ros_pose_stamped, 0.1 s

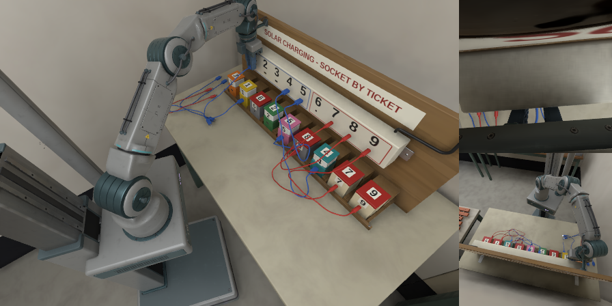R 566 477 198, 9 3 -100, 31 -95 0, 18. Base. Camera 314 -368 784, 7 60 -80, 96 -25 -10
pose: {position: {x: 0.5663, y: 0.4767, z: 0.1979}, orientation: {x: -0.987, y: -0.156, z: -0.045, w: 0.007}}
gripper: {position: 0.0183}
base: {forward: 0.0000, left: 0.0000, turn_left: 0.000}

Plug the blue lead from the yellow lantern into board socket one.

pose: {position: {x: 0.5656, y: 0.4765, z: 0.1990}, orientation: {x: -0.987, y: -0.156, z: -0.044, w: 0.006}}
gripper: {position: 0.0308}
base: {forward: -0.0001, left: 0.0000, turn_left: 0.000}
